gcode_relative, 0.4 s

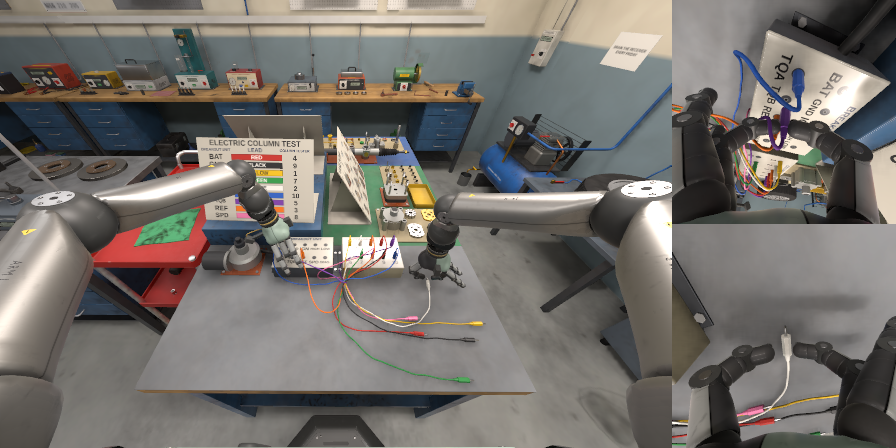R 556 -314 24, -1 -10 -99, -15 -98 10, 18, tips 0 -19 129, 23 103 129, 0 17 131, -23 102 129. L 617 150 101, 2 -28 -96, 97 25 -5, 6, tips 0 13 129, 23 -77 145, 0 -11 131, -23 -77 145. Base. Head 0 44. Camera 139 0 691, 72 0 -70, 0 -100 0

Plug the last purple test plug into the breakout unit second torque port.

T1 G91 G1 X-1.5 Y-5.0 Z-6.3 A0.0 B0.0 C0.0 S17.7
T2 G91 G1 X0.5 Y-0.7 Z-5.4 A0.0 B0.0 C0.3 S0.0
